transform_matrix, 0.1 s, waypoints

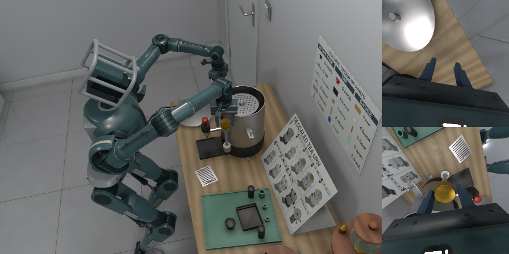R 509 -17 277, 0 -1 -100, -100 5 0, 54. L 489 417 132, 1 0 -100, 65 76 1, 44. Base. Camera 518 -1146 1432, -10 69 -71, 99 2 -11
right matrix: -0.051 -0.999 -0.001 0.509 -0.999 0.051 -0.008 -0.017 0.008 0.000 -1.000 0.277; gripper: 0.054
left matrix: -0.758 0.653 0.009 0.489 0.653 0.758 0.003 0.417 -0.005 0.008 -1.000 0.132; gripper: 0.044
base: 0.000 0.000 0.000

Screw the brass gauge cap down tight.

right matrix: 0.490 -0.872 0.002 0.509 -0.872 -0.490 -0.007 -0.018 0.007 0.002 -1.000 0.277
left matrix: -0.758 0.653 0.010 0.490 0.653 0.758 0.003 0.417 -0.005 0.009 -1.000 0.132
